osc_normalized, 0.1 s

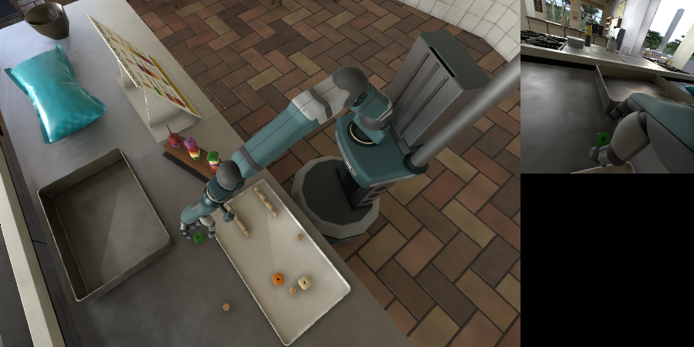R 726 266 52, 8 43 -90, 98 -19 0, 30, tips 15 16 124, 15 79 125, 6 43 74. Camera 583 477 810, -9 -43 -90, -97 23 -1

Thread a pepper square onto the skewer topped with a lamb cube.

[0.009, -0.005, -0.017, 0.000, 0.000, -0.007, 0.37, 0.001, 0.010, 0.000, 0.000, -0.009, 0.000, 0.000, 0.000, 0.000]
